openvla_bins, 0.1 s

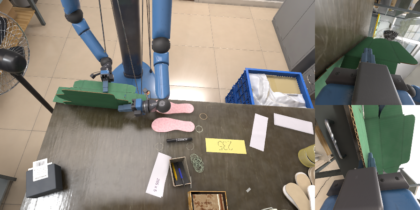R -306 -81 1131, 11 87 -48, 5 -49 -87, 7. L -190 18 993, -98 7 18, -19 -46 -87, 0. Base. Camera 973, 5 -47 -88

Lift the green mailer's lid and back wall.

128 128 128 122 128 128 1 136 128 126 128 128 128 14 128 128 128
